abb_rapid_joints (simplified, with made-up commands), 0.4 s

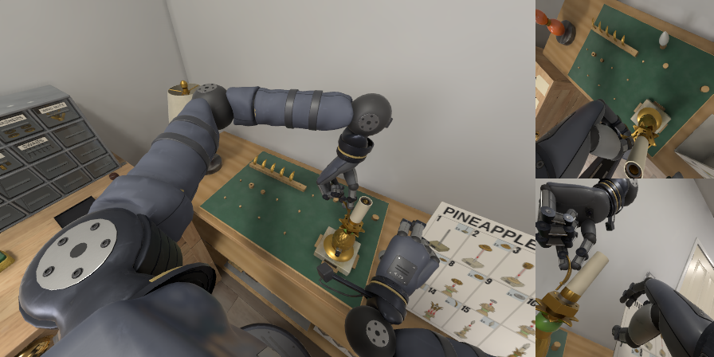R joints 59 26 -104 131 -46 -112 88, 467 -52 213, 86 -6 -50, 50 -3 87, 41, tips 15 19 125, 23 75 125, 6 75 125, -10 40 66, -22 39 59. L joints 96 35 -88 104 101 -97 150, 461 81 232, -20 -58 -79, -8 -80 60, 0, tips 15 -36 124, 17 -51 126, 7 -43 72, -10 -40 64, -22 -39 58. Torso joints 658. Base. Camera 113 51 612, 55 44 -71, 63 -78 0
T_ROB_R: MoveAbsJ [59.2,25.7,-103.6,130.6,-45.7,-112.4,88.2], v10, fine, tool0;
T_ROB_R: g_MoveTo 41.0;
T_ROB_R: Set_thumb [14.5,18.9,124.5];
T_ROB_R: Set_index [23.2,74.7,125.1];
T_ROB_R: Set_middle [6.1,75.2,125.1];
T_ROB_R: Set_ring [-9.9,40.4,66.1];
T_ROB_R: Set_little [-21.6,39.0,59.5];
T_ROB_L: MoveAbsJ [95.7,34.7,-88.0,104.3,101.5,-97.0,149.8], v10, fine, tool0;
T_ROB_L: g_MoveTo 0.0;
T_ROB_L: Set_thumb [14.7,-35.7,124.4];
T_ROB_L: Set_index [16.6,-51.2,125.5];
T_ROB_L: Set_middle [6.6,-43.3,72.0];
T_ROB_L: Set_ring [-9.6,-40.0,63.9];
T_ROB_L: Set_little [-21.5,-39.3,57.5];
Set_torso [658.1];
Set_base [0.0,0.0,0.0];

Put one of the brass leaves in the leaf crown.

T_ROB_R: g_MoveTo 41.5;
T_ROB_R: Set_thumb [14.6,18.9,124.5];
T_ROB_R: Set_middle [6.1,75.4,125.0];
T_ROB_R: Set_ring [-9.9,40.4,66.2];
T_ROB_R: Set_little [-21.4,39.0,59.5];
T_ROB_L: MoveAbsJ [95.3,34.6,-88.4,104.2,101.2,-96.8,151.3], v20, fine, tool0;
T_ROB_L: Set_thumb [15.3,-39.0,123.5];
T_ROB_L: Set_index [16.3,-50.3,125.6];
T_ROB_L: Set_middle [6.6,-43.3,71.9];
T_ROB_L: Set_ring [-9.6,-40.1,63.8];
T_ROB_L: Set_little [-21.4,-39.3,57.4];
